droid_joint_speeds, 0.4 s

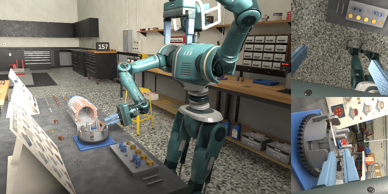R joints 79 7 -122 95 -2 -86 31, 552 5 970, 97 2 -24, 24 1 97, 12. L joints -22 137 35 67 130 -108 8, 435 408 1360, 0 0 -100, 0 -100 0, 110. Torso joints 476. Base. Camera 878 1043 1355, -45 -86 -23, -89 46 1

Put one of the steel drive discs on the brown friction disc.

[0.00, 0.02, 0.01, 0.12, -0.01, -0.11, -0.01, 0.89, 0.00, 0.00, 0.00, 0.00, 0.00, 0.00, 0.00, 0.00, 0.000, 0.000, 0.000, 0.000]
